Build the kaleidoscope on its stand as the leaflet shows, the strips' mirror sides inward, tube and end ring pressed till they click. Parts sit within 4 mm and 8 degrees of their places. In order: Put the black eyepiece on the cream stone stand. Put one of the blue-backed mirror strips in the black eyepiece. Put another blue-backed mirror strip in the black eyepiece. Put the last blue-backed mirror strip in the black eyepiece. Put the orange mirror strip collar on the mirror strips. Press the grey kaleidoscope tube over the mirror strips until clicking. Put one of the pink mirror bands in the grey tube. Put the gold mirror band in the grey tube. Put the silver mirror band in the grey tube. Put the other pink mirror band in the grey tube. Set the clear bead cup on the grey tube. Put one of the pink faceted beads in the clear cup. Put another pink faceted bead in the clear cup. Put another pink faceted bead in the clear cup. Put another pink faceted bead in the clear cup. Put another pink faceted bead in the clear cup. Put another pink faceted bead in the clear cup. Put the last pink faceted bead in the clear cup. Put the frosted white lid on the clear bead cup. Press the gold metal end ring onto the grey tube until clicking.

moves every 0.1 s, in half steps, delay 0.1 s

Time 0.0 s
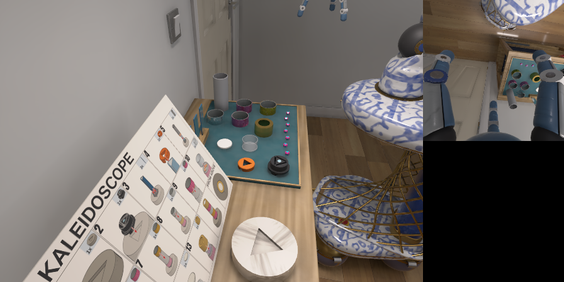C538 R597558500501600500441501419142t500418647i571541647m429541647e671492465

hold
B500502500
B498506500
B496512500
B495518500
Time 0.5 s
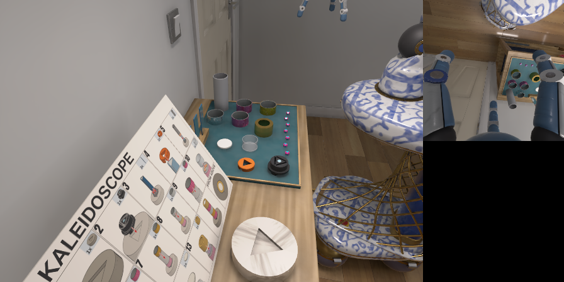C538 R597558499501600500441501419142t500418647i571541647m429541647e670492464

B493524500
B491529500
B490534500
B489538500
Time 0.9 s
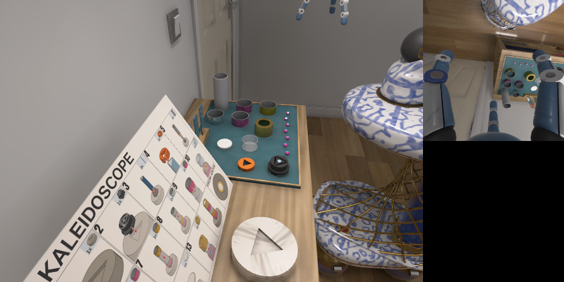C538 R593558488501600500441501419142t500418647i571541647m429541647e667492454

B488542500
B488544500
B487545500
B487546500
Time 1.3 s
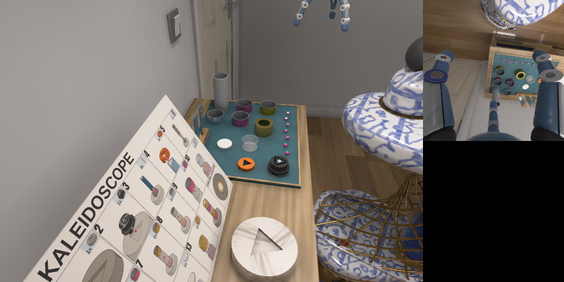C538 R587558471501600500441501419142t500418647i571541647m429541647e661492438

B487546500
B487545500
B487542500
B488539500
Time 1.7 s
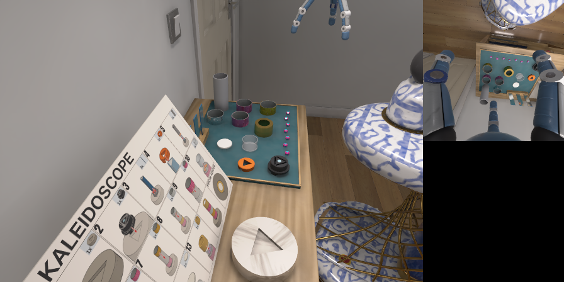C538 R580558452501600500441501419142t500418647i571541647m429541647e654492419

B490536500
B491532500
B492527500
B494521500
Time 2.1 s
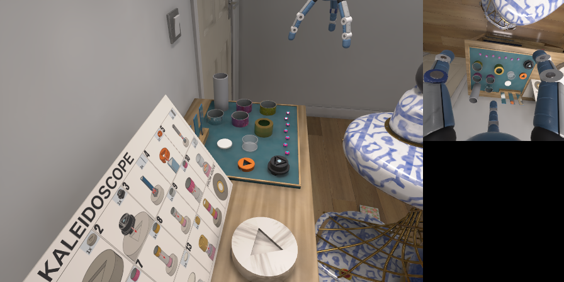C538 R575558438501600500441501419142t500418647i571541647m429541647e648492404

B496515500
B498509501
hold
hold
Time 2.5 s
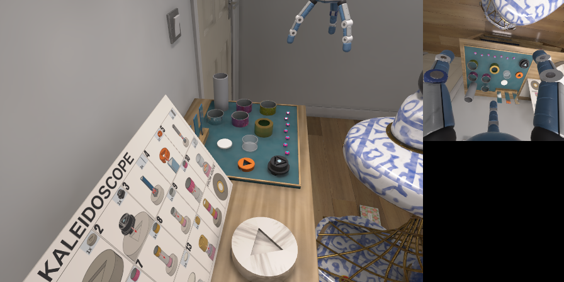C538 R573558432501600500441501419142t500418647i571541647m429541647e646492398

hold
hold
R490514486500506500500t500502500i499499500m501499500
R478530471500514500500t500507500i494497500m506497500
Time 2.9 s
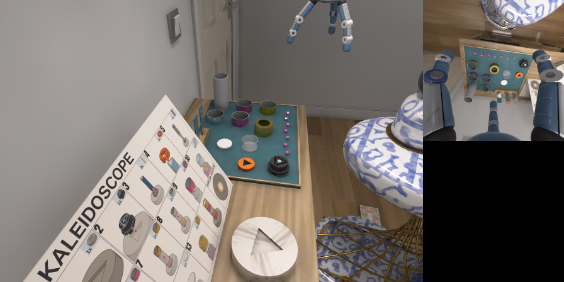C538 R572559432501600500441501419142t500418647i571541647m429541647e646492397

R467546455500524500500t500512500i490494500m510494500
R462556446500532500500t500511500i490495500m510495500
R458560443500536500500t500508499i491495499m509495499
R458558443499536502500t500506500i491495500m509495500
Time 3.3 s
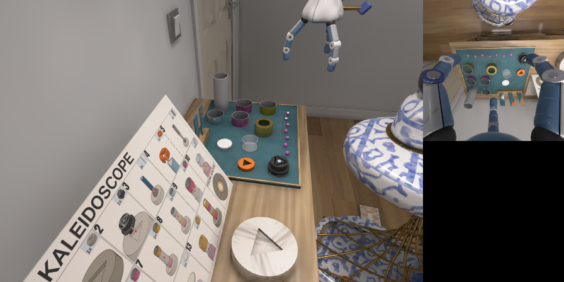C538 R566569423501600501427501432122t500431647i560535647m440535647e642492398

R460556444499538502500t500505500i491494500m509494500
R460556444499538502500t500506500i490494500m510494500
R460556446499538502500t500507500i490494500m510494500
R461556448497538501500t500508500i490494500m510494500
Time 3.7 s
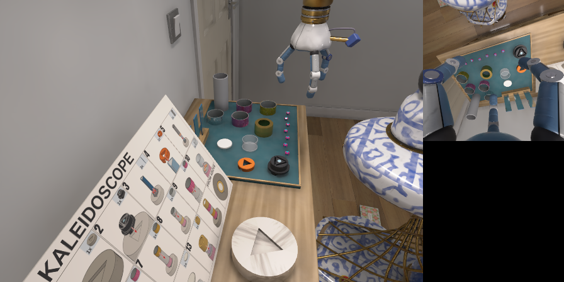C538 R557581411501600501411501454099t500439647i548528647m452528647e634492399

R463558449497538501500t500508500i490494500m510494500
R463560449499538502500t500508500i496498500m504498500
R464564451499538502500t500508500i496498500m504498500
R465568454499538502500t500508500i496498500m504498500
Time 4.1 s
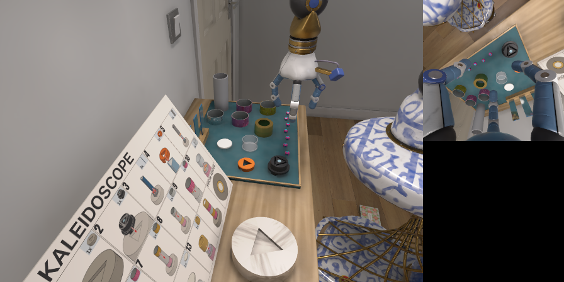C538 R549593400501600501402501480078t500449647i539522647m461522647e623493400

R468574457499536502500t500501500i498499500m502499500
R473578463499534502500t500509499i487492497m513492497
R483568477499528502500t500502500i499499500m501499500
R491552488499520502500t500505500
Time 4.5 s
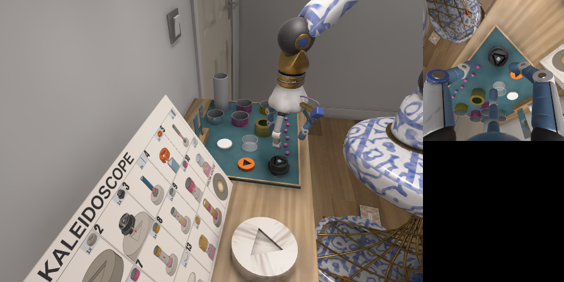C538 R543609392501600500400501506061t500457646i531518646m469518646e609497400

R497530497499512502500i505503501m495503501
R500510500499504502500
hold
hold
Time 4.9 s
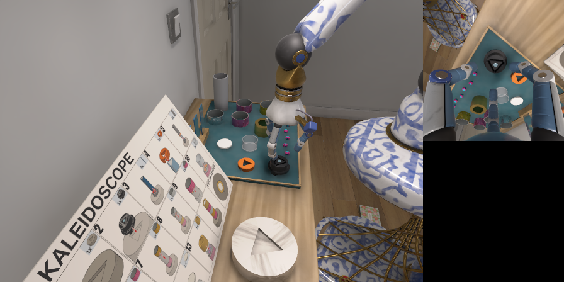C538 R542614391500600500401500513065t500459647i535520647m465520647e604499399

hold
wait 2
R498518495
R495536490
R495544490
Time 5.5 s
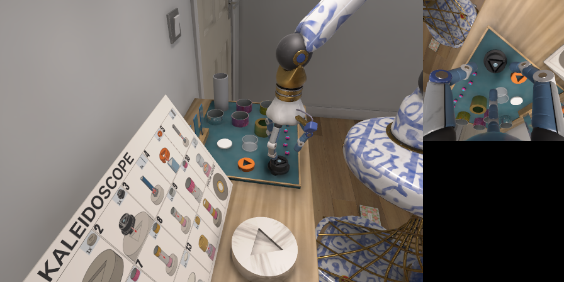C538 R542615391500600500401500513066t500459647i536520647m464520647e603499399

R499542496
R501536498
R500528500
R500516500
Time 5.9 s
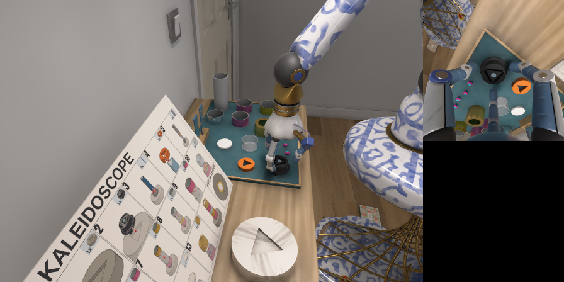C538 R542624389500600500401500513066t500459647i536520647m464520647e597502398

hold
hold
hold
Rt500505500i495498500m504498500
hold
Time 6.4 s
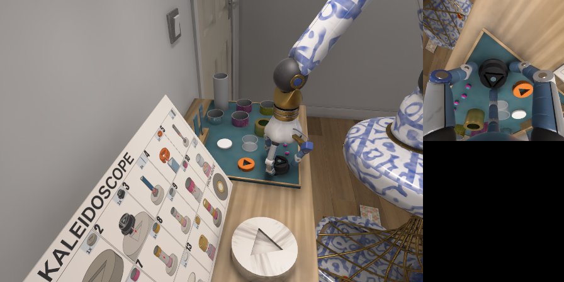C538 R542626389500600500401500513066t500459647i536520647m464520647e596503398

Rt500505500i496497500m504498500
Rt500505500i496497500m505497500
Rt500505500i496497500
Rt500505500i495498500m505497500
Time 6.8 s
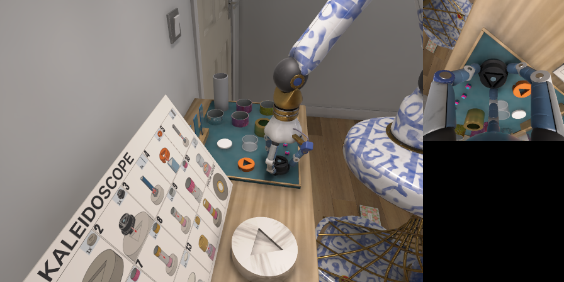C538 R542626389500600500401500513054t500465647i531517647m469518647e596503398

Rt500505500i495498500m505497500
Rt500505500i495497500
Rt500501499i498499499m501499499
Rt500506498i492495497m508496497
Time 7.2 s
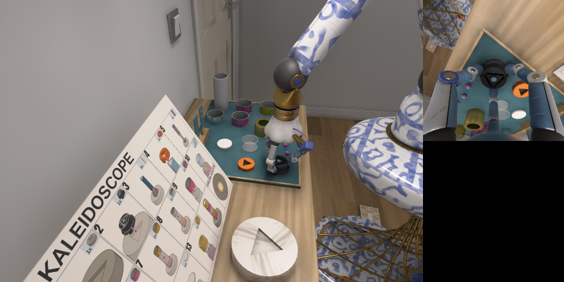C538 R542626389500600500401500513045t500470647i527516647m473515647e596503398

Rt500511496i486491494m514492494
Rt500514495i483490493m517490493
hold
hold
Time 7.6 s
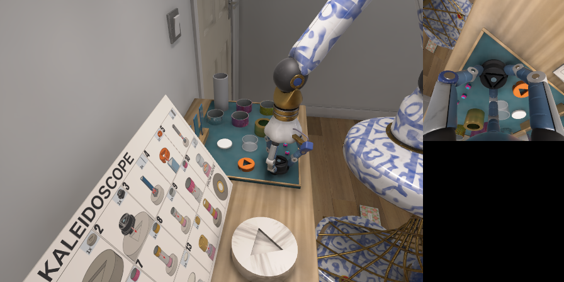C538 R542626389500600500401500513043t500471646i526515646m474515646e596503398

R500484500i484490493
R498466495
R490452473500502500500
R482448449500504500500
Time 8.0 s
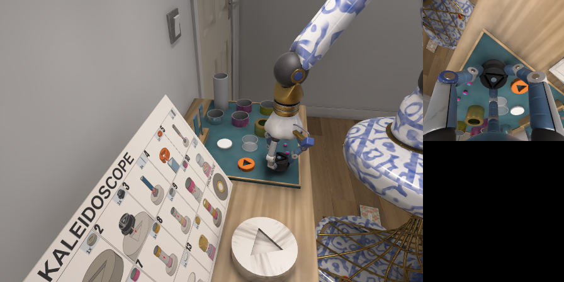C538 R541622388500600500401500513043t500471646i525515646m474514646e598502398

R469454424500506500500
R463464406500508500500
R458476396500508500500
R459484393498506499500
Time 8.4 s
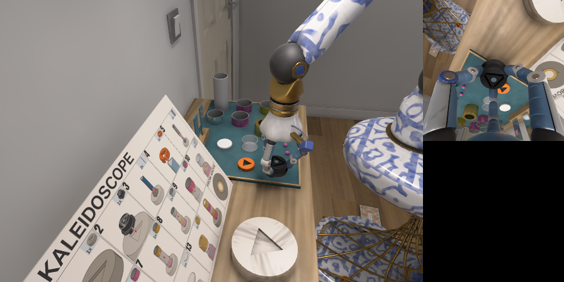C538 R535613372500600501402500518043t500471646i525515646m474514646e598502393

R457488392498506499500
R457492394499508502500
R458498396499508502500
R462504404499506502500
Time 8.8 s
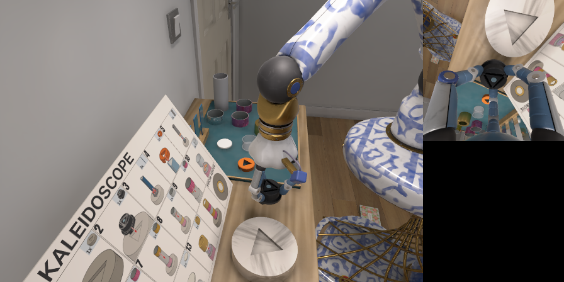C538 R525611349500600501403500523043t500471646i525515646m474514646e590509384

R471512426499504502500
R481520451
R490514475497502501500
hold
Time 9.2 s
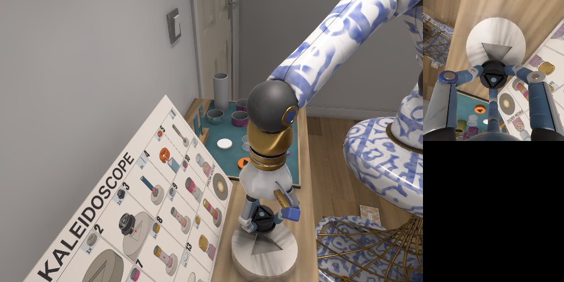C538 R520614335500600501403500525043t500471646i525515646m474514646e583517375

hold
hold
hold
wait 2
R504504482500498500500
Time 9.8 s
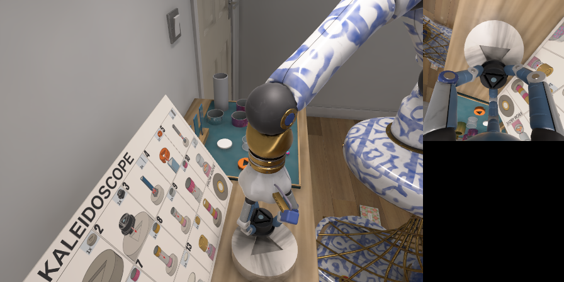C538 R520614335500600500403500526043t500471646i525515646m474514646e583518374

R508510465
R508516465500498500500
R505518480
R502520494
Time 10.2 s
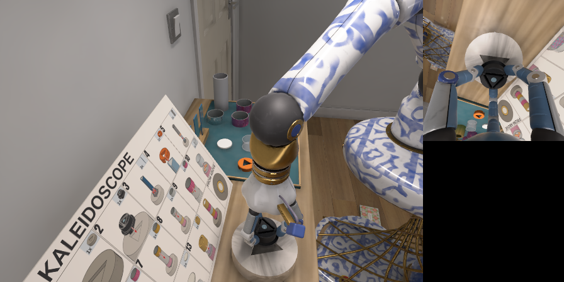C538 R521616330500600500403500525043t500471646i525515646m474514646e582520371

R503520499
R501518498
R500514500
R500510500
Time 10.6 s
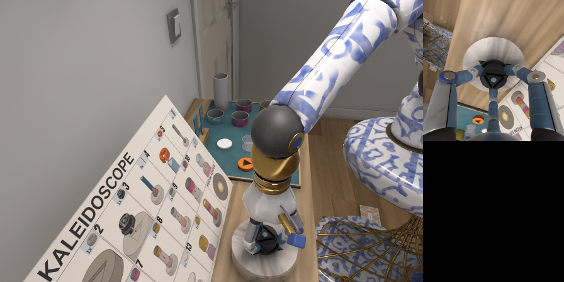C538 R521620329500600500403500525043t500471646i525515646m474515646e581521370

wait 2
Rt500507498i492494497m508496497
R500500500t500500501i500500501m501500500
Rt500499500i501500500m499500500
Rt500499500i501501500m499501500
Rt500498499i501501499m498501500
R502498501t500497500i502501500m498501500
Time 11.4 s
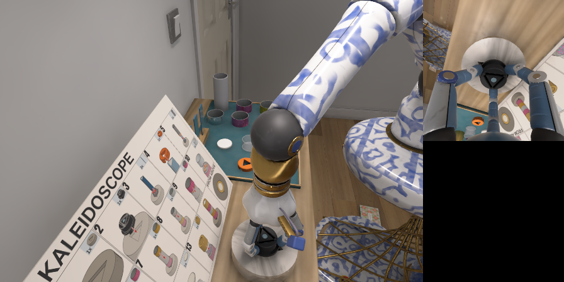C538 R521621329500600500403500525047t500469647i527516647m472516646e581522370

R502484501t500492500i506503500m494503500
R500468500m495503500
R499462502
R499466502i502501500
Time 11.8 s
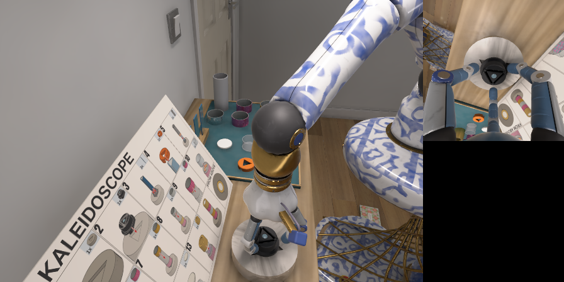C538 R521617329500600500403500525059t500462647i532519647m467518646e582520371

R500478500
hold
hold
hold
R499478510t500503500i498498500m502499500
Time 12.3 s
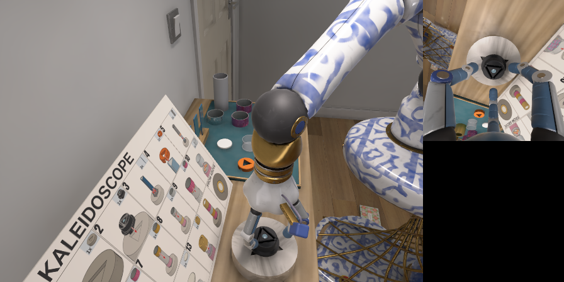C538 R521614329500600500403500525061t500461647i533519647m467519646e583519371

R493458525t500508500i493496500m507496500
R483446554t500512500i490494500m510494500
R475448578t500512500i490494500m510494500
R470456598t500512500i489494500m510494500
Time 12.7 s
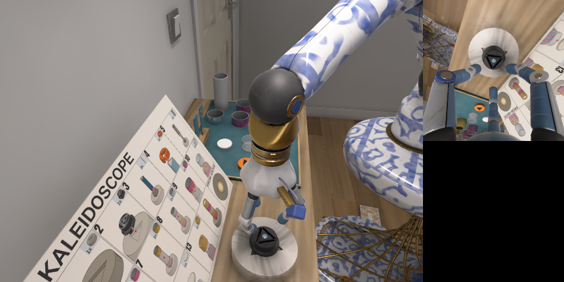C538 R519606334500600500403500525048t500468647i528516647m472516647e584516375

R469464606t500501499i498499499m502499499
R466472609t500506498i492496497m508496497
R466476609t500504500i496498500m504498500
R466478609t500503501i498499501m502499501
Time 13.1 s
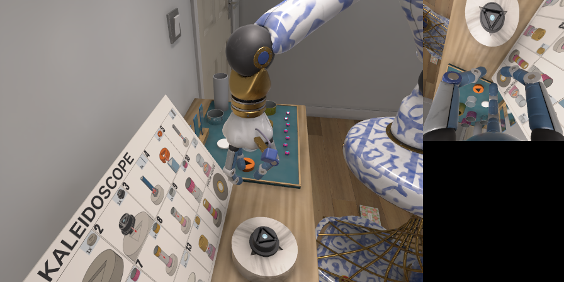C538 R513599356500600499403500525029t500477646i519511646m480511645e585512385

R466478609t500502501i499499501m501499501
R466480609t500503499i496497499m504498499
R466480611t500508496i489494495m510494495
R467480611t500501500i499500500m501500500
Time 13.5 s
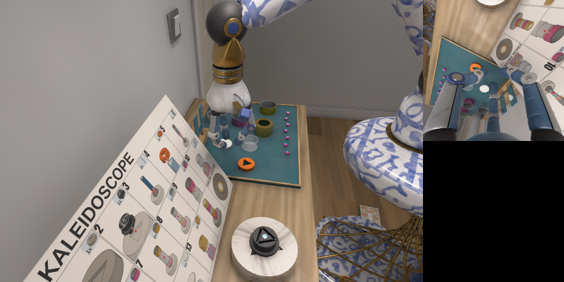C538 R506594378500600499403500525021t500482646i516509646m484509646e583512394

R466480609t500503499i496498498m504498498
R466478609t500496502i505503503m496503503
R466480609502500501500
R466486611m496502502
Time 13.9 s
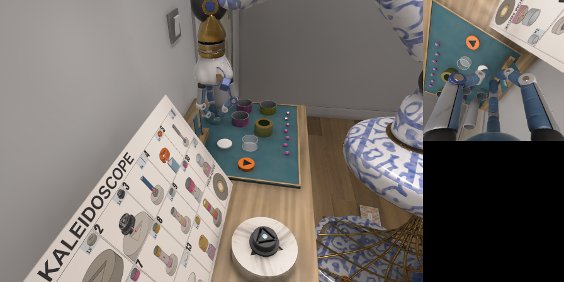C538 R499590402501600499403501525012t500485645i511507644m488507644e579516403

R466494609t500499501
R468510605
R471524594
R479538565
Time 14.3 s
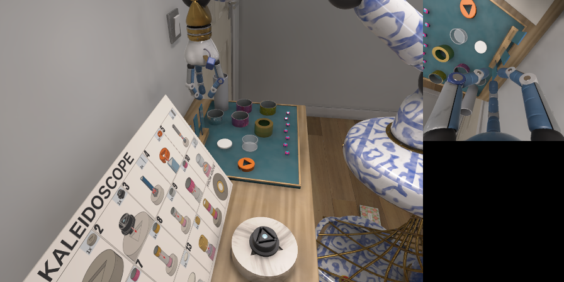C538 R492588424500600499403501525020t500482647i515509647m485509646e572526412

R488544534
R496530511
hold
R500500500
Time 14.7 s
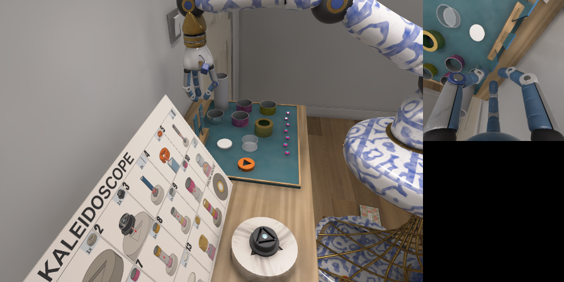C538 R489596434501600500403501525020t500482647i515509647m484509646e568533417

hold
hold
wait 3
R498514495500498500500
R494526492
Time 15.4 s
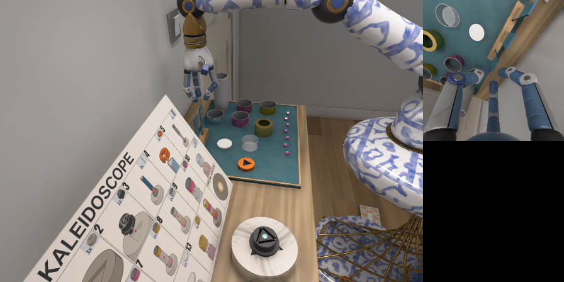C538 R489596434500600500403500525020t500482647i515509647m484509646e568532417

R494530492500498500500
R497526497
R500522500
R500520500
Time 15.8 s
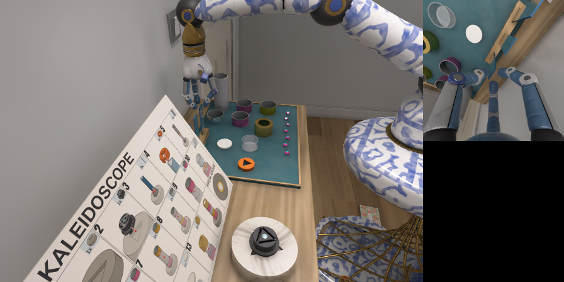C538 R488602432500600500403500524020t500482647i515509647m484509646e567534416

R500512500
hold
hold
hold
